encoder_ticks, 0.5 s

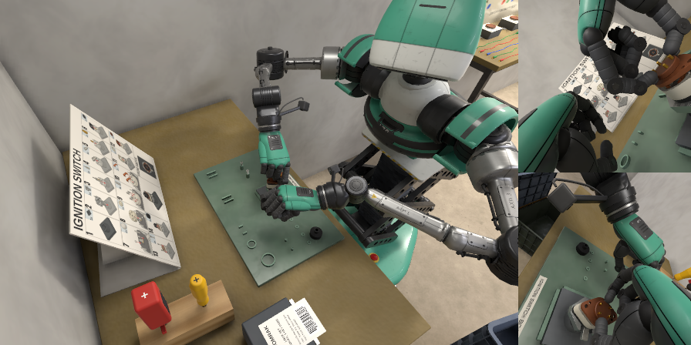R joints 100 42 -71 105 94 -67 -17, 529 -25 101, 9 -1 -100, 23 97 1, 13, tips 17 27 107, 18 65 108, 7 45 62, -10 43 56, -22 41 51. L joints 96 57 -86 123 16 -42 59, 606 67 89, 60 -14 -79, -63 53 -57, 3, tips 18 -34 107, 18 -60 108, 6 -43 74, -10 -40 66, -21 -39 60. Torso joints 129. Base. Camera 851 440 745, -34 -58 -74, -87 50 0
3182,2522,1235,3238,3119,1281,1853,13,17,27,107,18,65,108,7,45,62,-10,43,56,-22,41,51,3138,2696,1065,3451,2230,1570,2719,3,18,-34,107,18,-60,108,6,-43,74,-10,-40,66,-21,-39,60,129,0,0,2048

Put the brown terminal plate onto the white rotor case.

3173,2524,1235,3238,3120,1287,1850,0,18,32,105,19,58,106,7,45,63,-11,43,55,-21,41,51,3138,2696,1064,3451,2230,1570,2719,3,18,-33,107,18,-59,108,6,-43,74,-11,-40,66,-21,-39,59,129,0,0,2048
